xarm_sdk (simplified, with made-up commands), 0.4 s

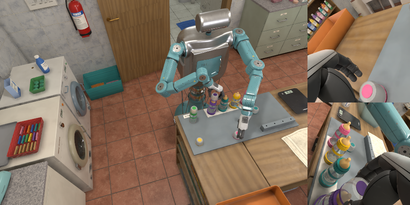R 418 -86 1050, 0 -1 -100, 50 87 -1, 40, tips 15 19 124, 20 74 125, 4 74 125. L 659 -18 932, 0 0 -100, -87 50 0, 59, tips 16 -10 124, 21 -84 126, 4 -84 125. Base. Camera 1177 -623 2063, -64 10 -76, 26 96 -9
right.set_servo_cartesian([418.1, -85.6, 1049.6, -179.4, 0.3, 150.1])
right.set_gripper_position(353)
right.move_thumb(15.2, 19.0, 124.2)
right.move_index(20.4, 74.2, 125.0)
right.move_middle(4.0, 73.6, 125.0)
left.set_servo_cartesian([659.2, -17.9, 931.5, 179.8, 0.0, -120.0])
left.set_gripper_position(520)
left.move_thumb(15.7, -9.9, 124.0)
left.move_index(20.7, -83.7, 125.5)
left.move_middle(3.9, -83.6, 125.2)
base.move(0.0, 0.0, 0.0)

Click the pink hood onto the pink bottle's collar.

right.set_servo_cartesian([417.9, -87.4, 1012.7, -179.4, 0.3, 150.0])
right.set_gripper_position(222)
right.move_thumb(18.3, 59.0, 109.2)
right.move_index(19.9, 46.2, 116.1)
right.move_middle(4.7, 58.8, 120.2)
left.set_servo_cartesian([659.1, -19.1, 898.1, 179.9, 0.0, -120.0])
left.set_gripper_position(425)
left.move_thumb(14.7, -15.9, 124.0)
left.move_index(20.7, -78.7, 125.5)
left.move_middle(3.9, -78.3, 125.2)
base.move(-0.2, -0.2, 0.0)
